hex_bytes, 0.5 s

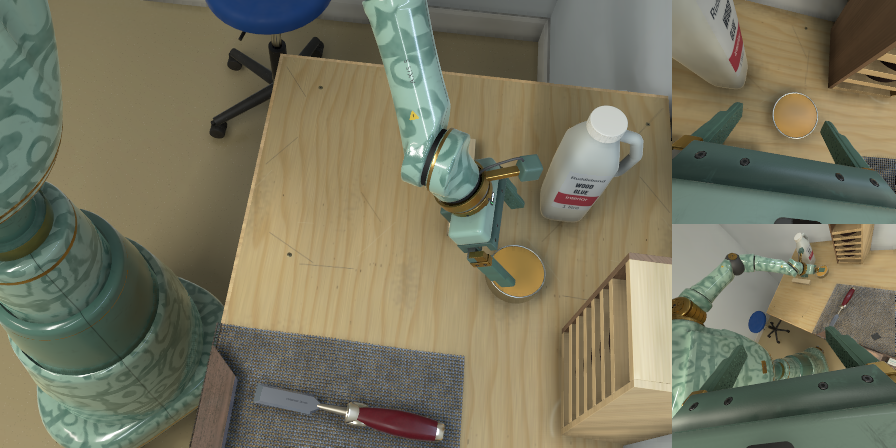R -261 407 108, 42 64 64, 51 42 -75, 110. L 229 896 414, 57 81 -13, -22 -1 -98, 110. Camera 964, -1 90 44, 100 1 0

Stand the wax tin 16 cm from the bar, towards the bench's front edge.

7FF8007FF80080080000081887485F7EF81A81E011
